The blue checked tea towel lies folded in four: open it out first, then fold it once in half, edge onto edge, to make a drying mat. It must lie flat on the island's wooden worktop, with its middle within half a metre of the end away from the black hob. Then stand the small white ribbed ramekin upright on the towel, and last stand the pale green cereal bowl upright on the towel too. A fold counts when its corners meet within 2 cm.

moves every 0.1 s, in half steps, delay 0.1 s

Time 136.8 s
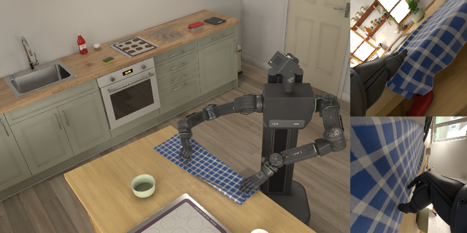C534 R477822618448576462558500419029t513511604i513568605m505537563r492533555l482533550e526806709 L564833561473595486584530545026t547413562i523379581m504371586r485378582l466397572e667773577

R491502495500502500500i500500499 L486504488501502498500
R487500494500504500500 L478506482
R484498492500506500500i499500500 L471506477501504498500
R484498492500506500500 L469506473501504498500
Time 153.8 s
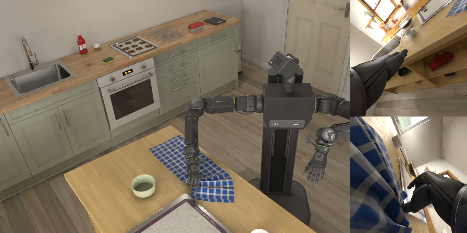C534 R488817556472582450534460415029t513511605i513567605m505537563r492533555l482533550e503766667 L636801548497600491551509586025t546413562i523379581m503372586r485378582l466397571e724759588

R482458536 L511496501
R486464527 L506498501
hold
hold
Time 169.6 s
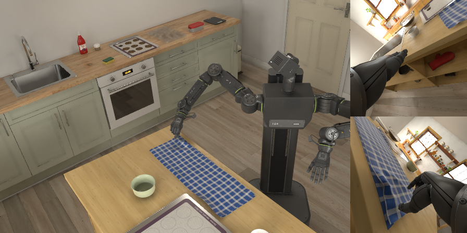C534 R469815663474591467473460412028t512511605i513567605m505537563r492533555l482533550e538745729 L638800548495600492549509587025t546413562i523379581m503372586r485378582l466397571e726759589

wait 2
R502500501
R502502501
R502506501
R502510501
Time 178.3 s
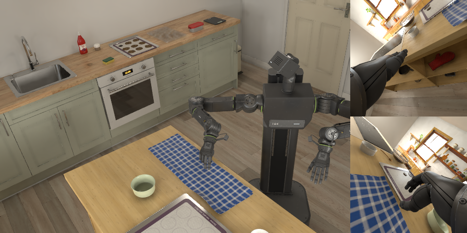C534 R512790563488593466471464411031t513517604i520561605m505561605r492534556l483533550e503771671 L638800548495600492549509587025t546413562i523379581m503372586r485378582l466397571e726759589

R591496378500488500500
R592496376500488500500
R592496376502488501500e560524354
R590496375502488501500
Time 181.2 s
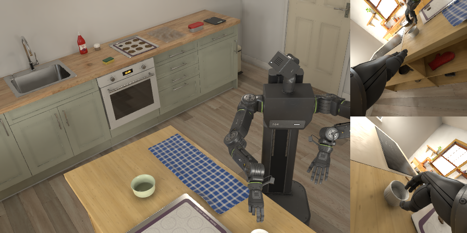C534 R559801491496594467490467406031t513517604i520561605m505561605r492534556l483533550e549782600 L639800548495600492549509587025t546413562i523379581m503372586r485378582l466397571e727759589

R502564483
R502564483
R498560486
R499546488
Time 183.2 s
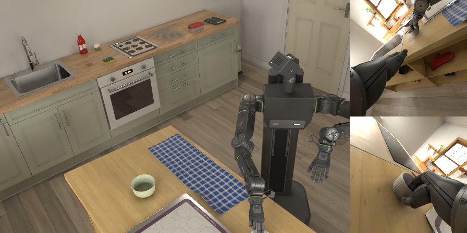C534 R559817485496594467490467406009t513528604i520550605m505550605r492534556l483533550e558785597 L639800548495600492549509587025t546413562i523379581m503372586r485378582l466397571e727759589

Rt500504500m500495500
Rt500504500m500501500
Rt500504498i499497499m500497498
Rt501515494i498492497m500491495r500500498l500500498
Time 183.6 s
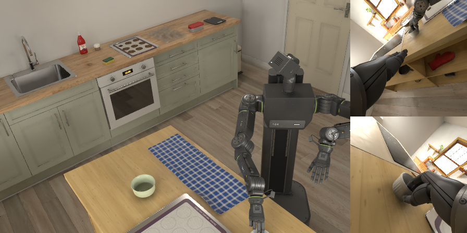C534 R559817485496594467490467406005t513532605i520551605m505548606r492534556l483533550e558785597 L639800548495600492549509587025t546413562i523379581m503372586r485378582l466397571e727759589

Rt503524488i498487495m499485492
Rt503528485i498486494m498484491r500500497l500500498
Rl500500498
Rt503527485r500500498
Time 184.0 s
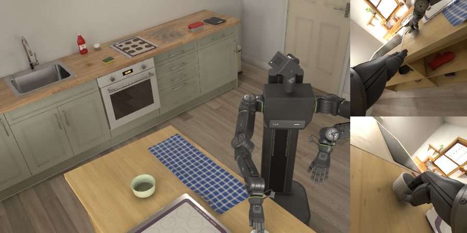C534 R559817485496594467490467406000t514534603i520547604m507546605r492534553l482533548e558785597 L639800548495600492549509587025t546413562i523379581m503372586r485378582l466397571e727759589

Rr500500498l501500498
Rr500500498
hold
Rm497484491r500500498l500500498
hold
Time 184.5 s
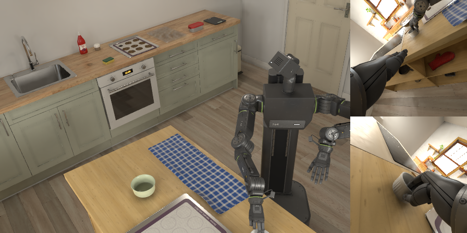C534 R559817485496594467490467406000t514534603i520547604m507546605r492534550l483533546e558785597 L639800548495600492549509587025t546413562i523379581m503372586r485378582l466397571e727759589

hold
Rr500501498l500501499
Rt503520490i498491496m500487493
R501496507
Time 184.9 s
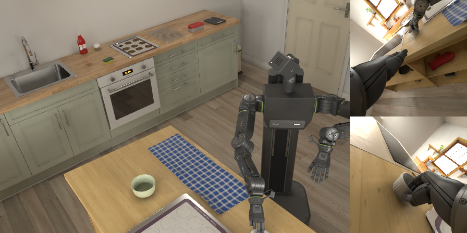C534 R559817485496594467490467406000t513534603i520547604m504546605r492534548l482534544e558785597 L639800548495600492549509587025t546413562i523379581m503372586r485378582l466397571e727759589

Rr499501499l500501499
Rm503489494
Rt502522490
Rm503490494r500501500
hold
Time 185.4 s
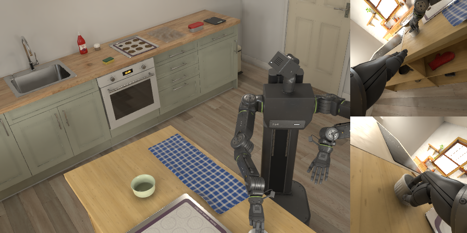C534 R559817485496595468490467406000t513533604i519548604m501544605r492536547l482535543e557785597 L639800548495600492549509587025t546413562i523379581m503372586r485378582l466397571e727759589

hold
R501484507
R499470511
R495452524
R486440540t501522490
R475432563t501523489i498489496m503488493
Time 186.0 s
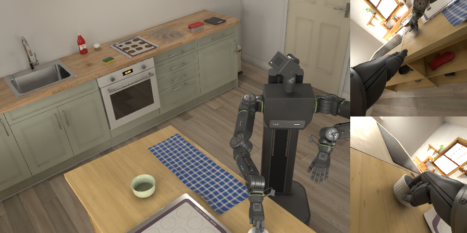C534 R559814486496595468490467406000t513533604i519548604m501544605r492536547l482535543e555785598 L639800548495600492549509587025t546413562i523379581m503372586r485378582l466397571e727759589

R464430585500502500500t501526487i498487495m503487492
R453440606500504500500t502529484i498485493m502485491
R448452621500508500500t502529483i498484492m501484490
R442470632500512500500m500484490e394520590
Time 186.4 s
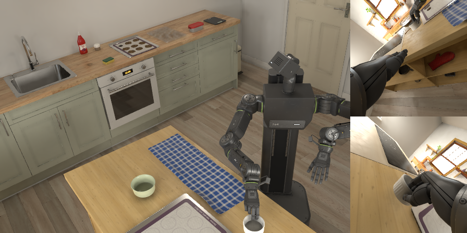C534 R554804497496594467489467406000t513534603i519548605m504545605r492536547l482535543e541788605 L639800548495600492549509587025t546413562i523379581m503372586r485378582l466397571e727759589

R442484637501516498500i497485493e400514595
R441494640503520499500
R442500641503522499500
R442502641502522501500
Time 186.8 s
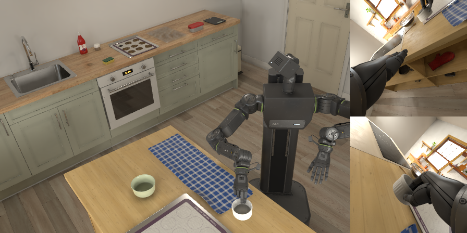C534 R545800517494594467481467408000t512535603i515548605m505546605r492536547l482535543e524791620 L639800548495600492549509587025t546413562i523379581m503372586r485378582l466397571e727759589

R442502641502522501500
R442502641502522501500t503527485
R441502643502522501500
R442502641500522500500
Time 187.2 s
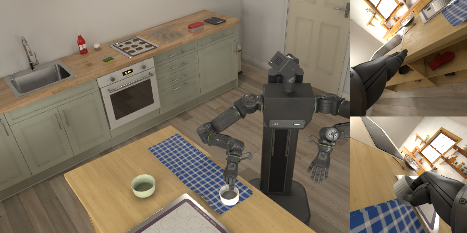C534 R536801539490594468471467410000t512535603i514548605m505545605r492536547l482535543e513791638 L639800548495600492549509587025t546413562i523379581m503372586r485378582l466397571e727759589

R442504641502522501500
R445506636503520499500t502527485i502483492
R449510629503520499500
R455518616
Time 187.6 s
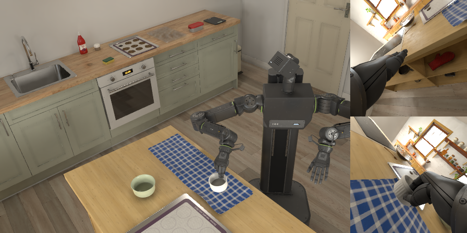C534 R526802561486594470460467414000t512535603i516548605m505545605r492536547l482535543e504782659 L638800548495600492549509587025t546413562i523379581m503372586r485378582l466397571e727759589

R459528603502512501500t501527485i498485493m499483489
R466536586
R472542573
R480538557
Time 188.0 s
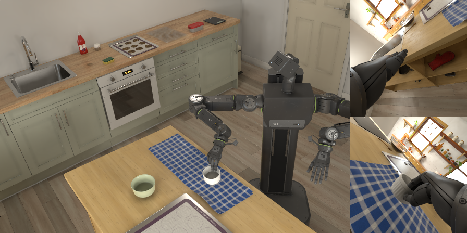C534 R519806577484594471454467417000t511535603i518548605m505546606r492536547l482535543e503764678 L638800548495600492549509587025t546413562i523379581m503372586r485378582l466397571e727759589

R486530542t503527485m499482488
R491518527
hold
hold
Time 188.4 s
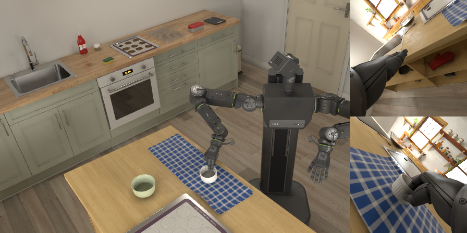C534 R516811585484595472454467418000t511535603i518548605m505546606r492536547l482535543e505756684 L638800548495600492549509587025t546413562i523379581m503372586r485378582l466397571e726759589

hold
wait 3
R504496502
R504496500
hold
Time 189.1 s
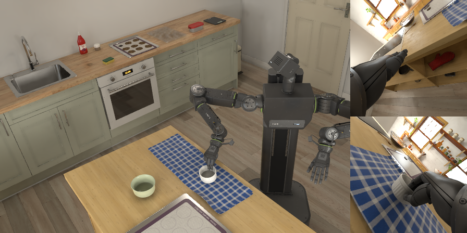C534 R516812585484595472454468417000t511535603i518548605m505546606r492536547l482535543e506755684 L638800548495600492549509587025t546413562i523379581m503372586r485378582l466397571e726759589

Rm499481487
hold
hold
R504502502
R504508502
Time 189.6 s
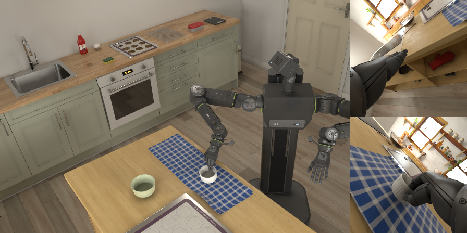C534 R516812585484595472454468417000t511535603i518548605m505546606r492536547l482535543e506756684 L638800548495600492549509587025t546413562i523379581m503372586r485378582l466397571e726759589

R502516501
R502520501
R501518503
R503516504
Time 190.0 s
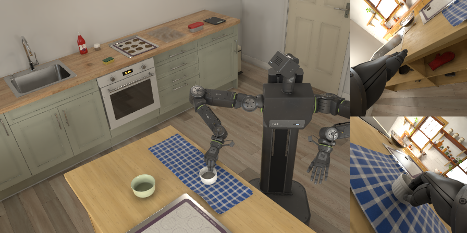C534 R516814585484595472454468417000t511535603i518548605m505546606r492536547l482535543e505757683 L638800548495600492549509587025t546413562i523379581m503372586r485378582l466397571e726759589

Rt503526486
hold
hold
hold
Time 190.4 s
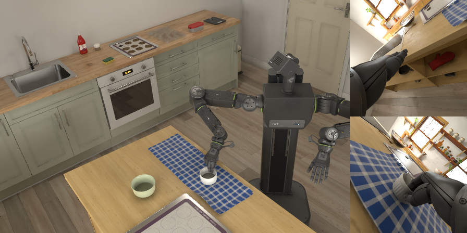C534 R516816585484595472454468417000t512534603i518547604m505546605r492536547l482535543e505758683 L638800548495600492549509587025t546413562i523379581m503372586r485378582l466397571e726759589

hold
R502498501t501515494i500493497m499490494
Rt500501500i500499500m500499500
Rt500499500i500501500m500501500
Rt500499500i499502500m501502500
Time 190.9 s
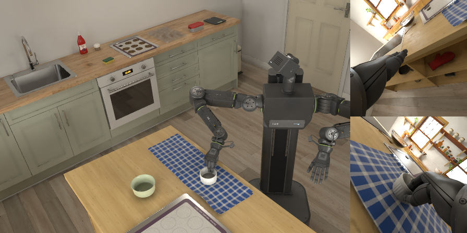C534 R516816585484595472454468417001t512533604i518547605m505546605r492536547l482535543e505758683 L638800548495600492549509587025t546413562i523379581m503372586r485378582l466397571e726759589

Rt500499499i500502499m500502499
Rt500499499i500503500m500502499
Rt500491500i501509501m500509500r500500501l500500502
Rt501485500i501515501m500514500r500498505l500499502
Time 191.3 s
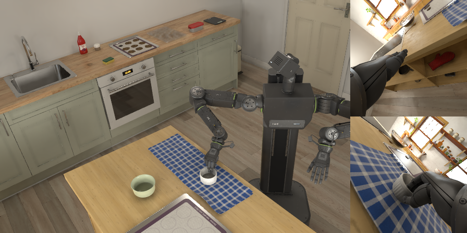C534 R516816585484595472454468417007t512530603i518551604m505549605r492536547l482535543e505758683 L639800548495600492549509587025t546413562i523379581m503372586r485378582l466397571e726759589

Rt501484501i501514501m500515501l500498505
Ri501508500m500509500r500499503l500499503
Ri501502500r500500502
Rr500500502l500500501
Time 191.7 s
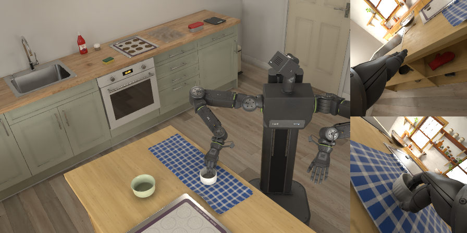C534 R516816585484595472454468417039t513514604i519566605m505565605r492534552l482533547e505758683 L638800548495600492549509587025t546413562i523379581m503372586r485378582l466397571e726759589

Rm500501500
Rr500500502l500500501
Rr500500502l501500501
Rl501500501
R501500503l500500501
Rl500500501
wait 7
R503494504
R504486504
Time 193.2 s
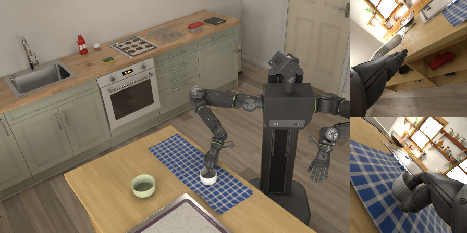C534 R516816585484595472454468417040t513513604i520565605m505566605r492534555l482533550e505758683 L638800548495600492549509587025t546413562i523379581m503372586r485378582l466397571e726759589

R506472510
R508454515e507480521
R508436520
R499424520
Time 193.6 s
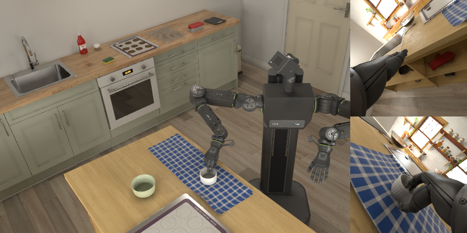C534 R516813586484595472454468417040t513513604i520565605m505566605r492534556l482533550e506756684 L638800548495600492549509587025t546413562i523379581m503372586r485378582l466397571e726759589

R482420518
R455422513
R425428507498502499500
R397438500497506501500t500502500i500499500m500499500
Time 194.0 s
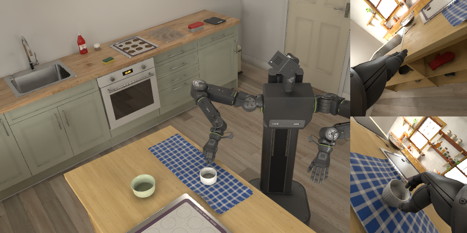C534 R514802589484595472454468417040t513513604i520565605m505566605r492534556l482533550e509749690 L639800548495600492549509587025t546413562i523379581m503372586r485378582l466397571e726759589

R378450492497510501500t500509499i500496499m500496499r500500499
R366466486496514503500t500502500i500498500m500498500r499500500
R360478481496518503500t500506500i500496500m500497500r500500499
R357488477496522503500t500498500i500500501m500500501r500500501
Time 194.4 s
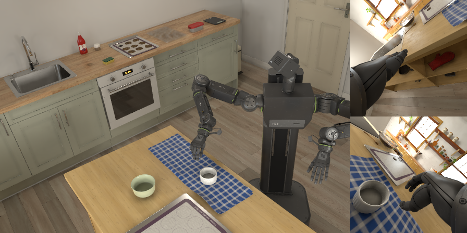C534 R497793588483594472450467420033t513518604i520563605m505563605r492534555l482533550e511744693 L639800548495600492549509587025t546413562i523379581m503372586r485378582l466397571e726759589

R357492477496524504500
R357496477496526504500i500501500
R357496477496524504500
R363500478497522505500
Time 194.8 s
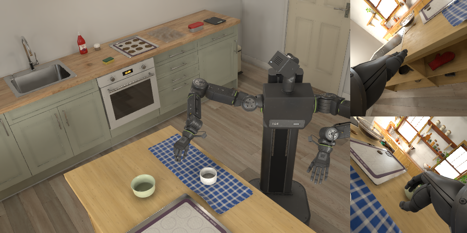C534 R474792584478594472442465427034t513516604i520562606m505563606r492534556l482533550e508748688 L638800548495600492549509587025t546413562i523379581m503372586r485378582l466397571e726759589

R372510478498520504500
R387520479498516504500
R406532482499512502500
R427536485
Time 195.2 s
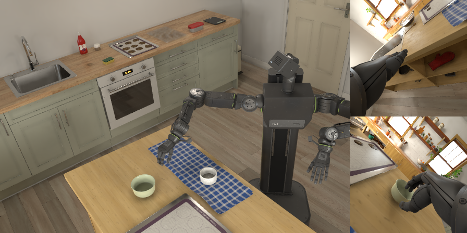C534 R453792580474593474435463434034t513516604i520562605m505563606r492534556l482533550e504760679 L638800548495600492549509587025t546413562i523379581m503372586r485378582l466397571e726759589

R450534488
R468526493
hold
hold
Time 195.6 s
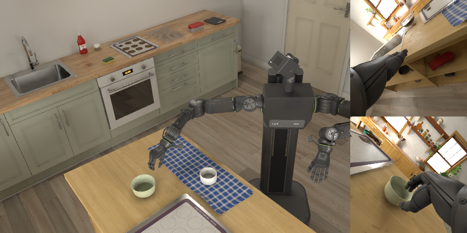C534 R442797578474593474433463435034t513516604i520562605m505563606r492534556l482533550e503772672 L638800548495600492549509587025t546413562i523379581m503372586r485378582l466397571e727759589

hold
hold
R499516497
R494534490
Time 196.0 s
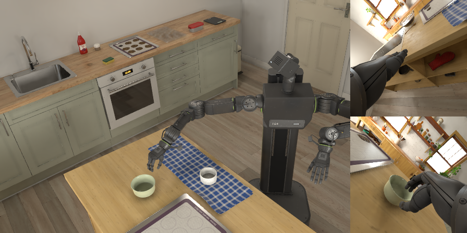C534 R441798577473593474433463436034t513516604i520562605m505563606r492534556l482533550e503773671 L638800548495600492549509587025t546413562i523379581m503372586r485378582l466397571e727759589

R489554486
R486562484
R486562484
R487556487
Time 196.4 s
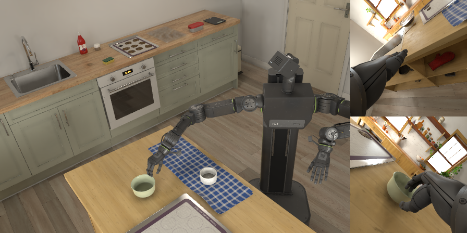C534 R439806575473593474433463436034t513516604i520562605m505563606r492534556l482533550e503778668 L638800548495600492549509587025t546413562i523379581m503372586r485378582l466397571e727759589

R490546488
R493534492
R496520496
hold
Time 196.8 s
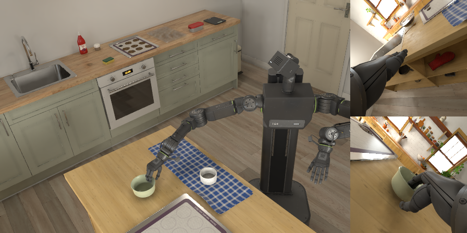C534 R437814573473593474433463435034t513516604i520562605m505563606r492534556l482533550e504783664 L638800548495600492549509587025t546413562i523379581m503372586r485378582l466397571e727759589

hold
Rt500502501i500497500m500496500
Rt500504501i500495500m500494500
Rt500505500i500494500m500494500
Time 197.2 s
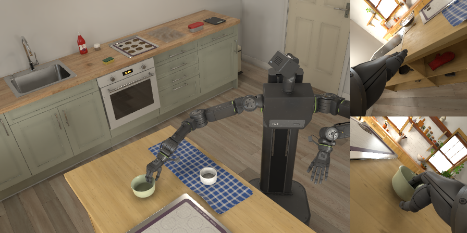C534 R437815573473593474433463436032t513517605i520561606m505561606r492534556l482533550e504784663 L639800548495600492549509587025t546413562i523379581m503372586r485378582l466397571e727759589

Rt500506500i500494500m500494500
Rt500506500i500494500m500494500
Rt500505500i500494500m500494500
Rt500505500i500499500m500494500
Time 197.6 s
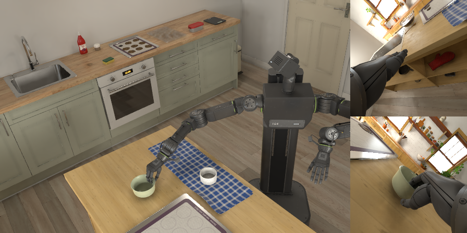C534 R437815573473593474433463436018t513524605i520554606m505554606r492534556l482533550e504784663 L638800548495600492549509587025t546413562i523379581m503372586r485378582l466397571e726759589

Rt500505499m500499499
Rt500505500
Rt500505500
Rt500504500
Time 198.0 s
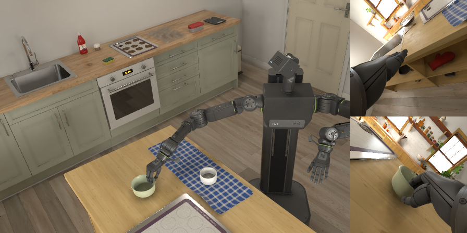C534 R437815573473593474433463436012t513529605i520554606m505553606r492534556l482533550e504784663 L638800548495600492549509587025t546413562i523379581m503372586r485378582l466397571e727759589

Rt500505500
Rt500505500
Rt500504500
Rt500507497i499494498m500495498r500500499
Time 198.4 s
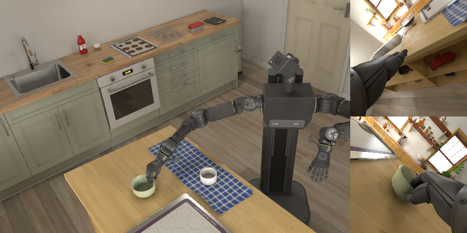C534 R437815573473593474433463436006t513535605i520554606m505553606r492534556l482533550e504784663 L638800548495600492549509587025t546413562i523379581m503372586r485378582l466397571e727759589

Rt502517491i498488496m499490495r500500497l500500498
Rt504527483i498483493m499484492
Rt504529482i498483493m499484492l501500498
Rr500500498l501501498
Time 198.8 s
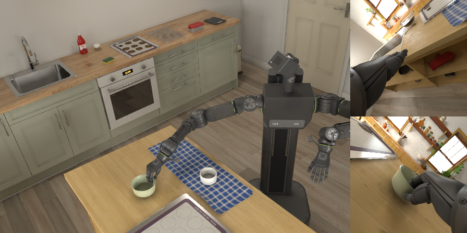C534 R437815573473593474433463436001t514537603i520551605m505551604r492534554l482533548e504784663 L638800548495600492549509587025t546413562i523379581m503372586r485378582l466397571e727759589

R504498502t503528483r500500498
Rr500500498l500500498
Rr500500498l500500498
hold
Rr500500498l500500498
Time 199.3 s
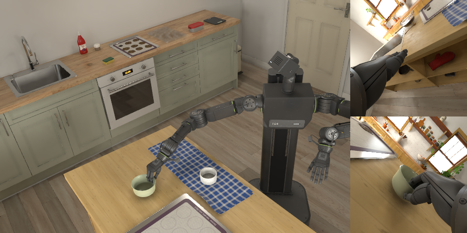C534 R437815573473593475433463436001t514537603i521551605m505550604r492534551l482534545e504784663 L638800548495600492549509587025t546413562i523379581m503372586r485378582l466397571e727759589

hold
R504496502
R505484503m499486493r500501498l500501499
R508470506
R517450520
R527436536m499485492r500501498
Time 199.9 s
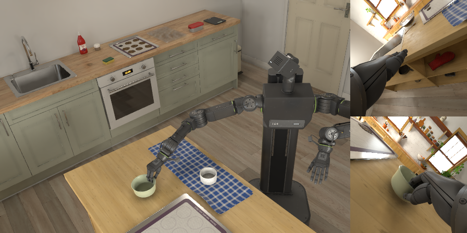C534 R437814573473593475433463435001t514537603i521551605m505551605r492535549l482535543e504783663 L638800548495600492549509587025t546413562i523379581m503372586r485378582l466397571e727759589

R545430561
R564432577499498502500t504527484m499483490
R584448596499496502500
R596464607500492500500
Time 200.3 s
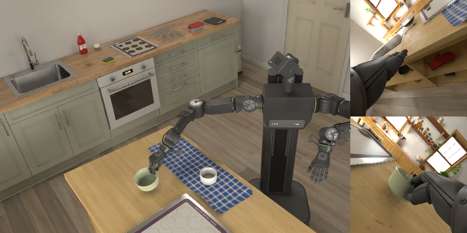C534 R442804580472592474433462436001t512538603i521551605m503552606r492536547l482535543e503768675 L638800548495600492549509587025t546413562i523379581m503372586r485378582l466397571e727759589

R601484620500492496500
R599494628500492496500
R599500633500492496500
R597502632500490496500t505527484m503483490
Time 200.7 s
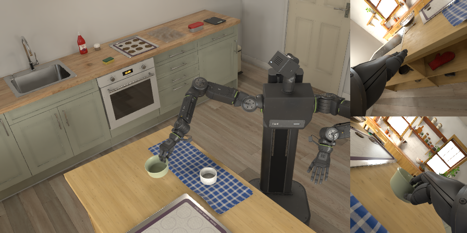C534 R457800596472592473436461433001t512538603i520551605m501551605r492536547l482535543e510743690 L639800548495600492548509587025t546413562i523379581m503372586r485378582l466397571e727759589

R598502626501490498500
R596506620501490498500
R589514608501492498500t503526484m495484491
R579522596499494497500
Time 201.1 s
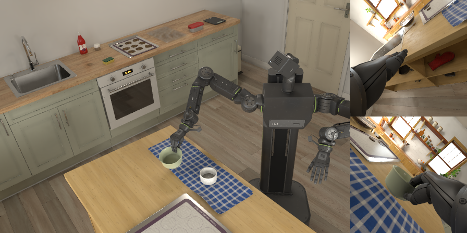C534 R471800616474592472440462430000t512538603i521549605m510552605r492536547l482535543e521738708 L638800548495600492549509587025t546413562i523379581m503372586r485378582l466397571e726759589

R567532581t507526484m495481489
R555538568t510525485m498479488
R544536551500498500500
R532528539
